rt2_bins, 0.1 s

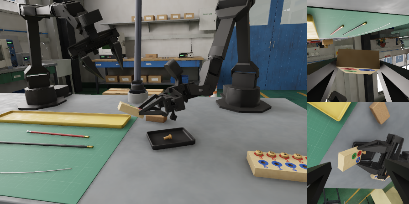R 345 -3 190, 10 52 -85, -59 72 36, 66. L 386 89 84, 36 -91 -20, 93 34 14, 44. Camera 887 186 255, -95 -12 -28, -12 99 -3

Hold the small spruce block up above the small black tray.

0 134 133 127 124 111 158 0 128 128 129 127 127 128 123
